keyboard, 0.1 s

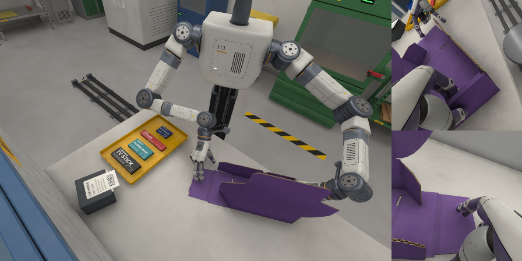R 107 756 446, 31 91 -28, -56 -6 -83, 96, tips 16 -12 123, 24 106 124, 6 106 125, -10 40 66, -21 39 60. L 448 729 320, 3 100 -2, 93 -3 -37, 3, tips 16 -37 123, 23 -56 125, 6 -53 124, -10 -43 56, -22 -42 51. Base. Camera 1663, 6 74 67, 100 -8 0

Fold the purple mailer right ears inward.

R> d9 f1 e2 x1 L> x3
